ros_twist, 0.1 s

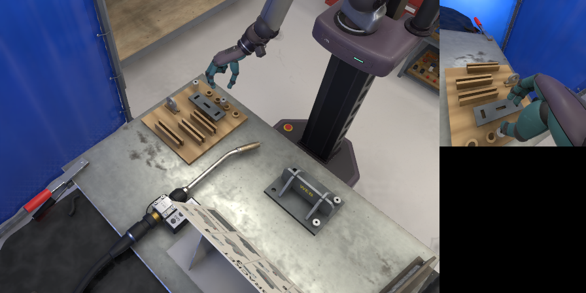R 435 -216 140, 27 12 -96, 70 -70 11, 38, tips 14 20 125, 24 74 125, 6 73 126, -10 40 66, -22 39 60. Base. Camera 1092 375 1072, -42 -37 -83, -70 71 3

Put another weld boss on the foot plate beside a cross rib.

twist: {linear: {x: -0.008, y: -0.238, z: -0.049}, angular: {x: 0.28, y: -0.16, z: -0.55}}
gripper: {position: 0.038}
thumb: {thumb_x: 0.000, thumb_y: 0.000, thumb_z: 0.000}
index: {index_x: 0.000, index_y: 0.000, index_z: 0.000}
middle: {middle_x: 0.000, middle_y: 0.000, middle_z: 0.000}
ring: {ring_x: 0.000, ring_y: 0.000, ring_z: 0.000}
little: {little_x: 0.000, little_y: 0.000, little_z: 0.000}
cmd_vel: {linear: {x: 0.000, y: 0.000}, angular: {z: 0.00}}
